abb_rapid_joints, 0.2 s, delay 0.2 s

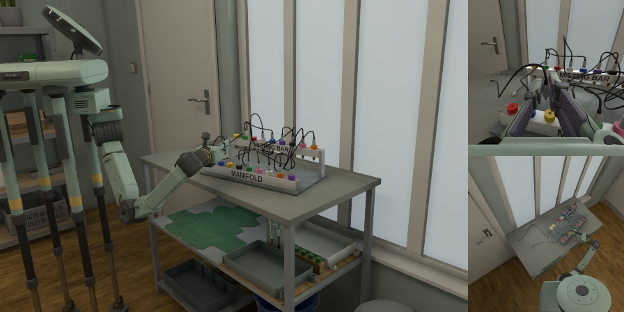R joints 63 34 -26 104 -71 88 -48, 709 -121 938, 49 87 2, 87 -49 3, 11. Torso joints 575. Base. Camera 706 -1586 1313, 3 96 -27, 100 -4 -4
MoveAbsJ [63.3,33.8,-26.3,104.1,-70.8,87.8,-48.1], vmax, fine, tool0;
g_MoveTo 11.0;
Set_torso [574.6];
Set_base [0.0,0.0,0.0];

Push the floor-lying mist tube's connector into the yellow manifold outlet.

MoveAbsJ [62.3,31.2,-27.1,100.9,-71.9,87.6,-52.2], vmax, fine, tool0;
g_MoveTo 0.1;
Set_base [-0.1,0.1,0.0];
